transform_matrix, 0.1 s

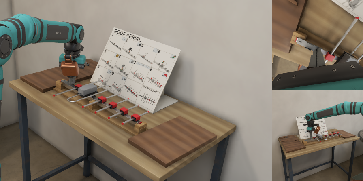R 360 586 74, 0 0 -100, 98 -22 0, 2. Camera 337 -895 731, 19 89 -42, 98 -18 8
matrix: 0.221 0.975 0.001 0.360 0.975 -0.221 -0.001 0.586 -0.001 0.001 -1.000 0.074; gripper: 0.002

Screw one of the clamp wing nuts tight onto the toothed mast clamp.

matrix: 0.220 0.975 0.000 0.360 0.975 -0.220 -0.002 0.586 -0.001 0.001 -1.000 0.075; gripper: 0.038
